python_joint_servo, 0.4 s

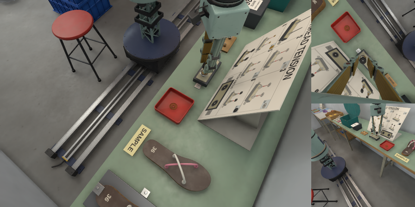R joints 39 49 97 0 34 -80, 670 -514 863, 0 0 -100, -67 75 0, 37. Torso joints 146. Camera 792 -947 1381, -31 34 -89, 82 56 -7
arm.servo_j([0.676, 0.856, 1.693, -0.002, 0.592, -1.403])
arm.gripper.move(0.037)
torso.move(0.146)

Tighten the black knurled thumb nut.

arm.servo_j([0.676, 0.856, 1.692, -0.001, 0.592, -1.973])
arm.gripper.move(0.015)
